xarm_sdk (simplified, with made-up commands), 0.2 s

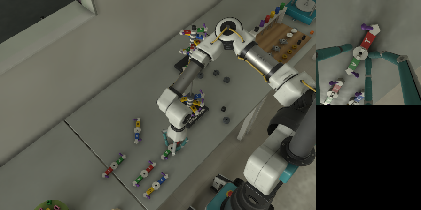R 385 88 774, -1 10 -99, -100 -5 0, 27, tips 0 -47 199, 6 3 200, -6 3 199. Base. Camera 35 449 1936, 42 -35 -84, -70 -71 -6
arm.set_servo_cartesian([385.1, 87.7, 773.6, 179.9, 6.0, -87.0])
arm.set_gripper_position(133)
arm.move_thumb(0.0, -46.8, 199.3)
arm.move_index(6.2, 3.2, 199.6)
arm.move_middle(-5.9, 3.2, 199.4)
base.move(0.0, 0.0, 0.0)

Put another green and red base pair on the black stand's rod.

arm.set_servo_cartesian([384.9, 87.6, 773.6, 179.9, 6.0, -87.0])
arm.set_gripper_position(122)
arm.move_thumb(0.0, -41.4, 199.3)
arm.move_index(5.7, 3.0, 199.5)
arm.move_middle(-5.8, 3.2, 200.1)
base.move(-0.1, 0.1, 0.0)
